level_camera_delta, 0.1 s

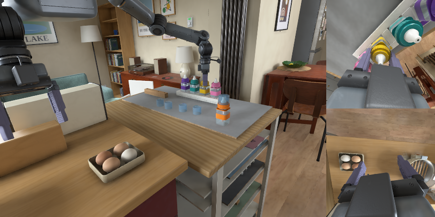R -274 157 351, 23 94 -25, -55 -9 -83, 94. L 252 314 1203, 0 100 0, 16 0 99, 53. Base. Camera 436, -3 37 93, 100 7 0

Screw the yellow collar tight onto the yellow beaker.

R500500500 L500500499500502500494
